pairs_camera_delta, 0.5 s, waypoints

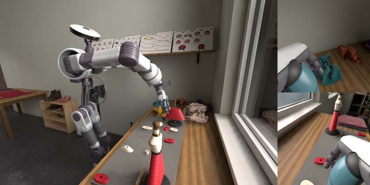R 232 140 1011, 40 91 7, -39 24 -89, 36, tips 22 19 153, 21 96 155, 8 54 92. L 131 -91 1373, 40 91 8, -37 24 -89, 43, tips 22 -14 153, 22 -101 155, 9 -54 93. Base. Camera 1378, -4 -97 -25

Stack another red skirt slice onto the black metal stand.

R: position x=-96 y=+69 z=-155 rotation rx=+0.0 ry=-1.3 rz=+0.4 thumb thumb_x=-1 thumb_y=-1 thumb_z=+0 index index_x=+0 index_y=+0 index_z=+0 middle middle_x=+0 middle_y=+0 middle_z=+0 | L: position x=+0 y=+0 z=+0 rotation rx=+0.1 ry=+0.0 rz=+0.0 grip=-1 thumb thumb_x=+0 thumb_y=+0 thumb_z=+0 index index_x=+0 index_y=+0 index_z=+0 middle middle_x=+0 middle_y=+0 middle_z=+0 | base forward=+0 left=+0 turn_left=+0.0
